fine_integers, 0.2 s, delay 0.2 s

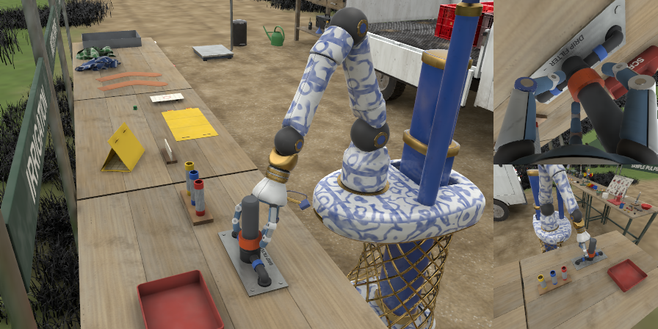R 468 166 67, 40 21 -89, 79 41 46, 71, tips 0 -27 147, 45 26 147, -45 26 147. Base. Camera 766 1031 743, -27 -85 -46, -95 30 0
46832,16619,6653,14743,24294,5887,7132,0,-2669,14672,4535,2584,14654,-4505,2617,14712,0,0,0

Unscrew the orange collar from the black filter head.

46547,17436,6768,18480,20871,5051,7168,0,-2666,14666,4596,2522,14662,-4504,2622,14707,-3,6,3
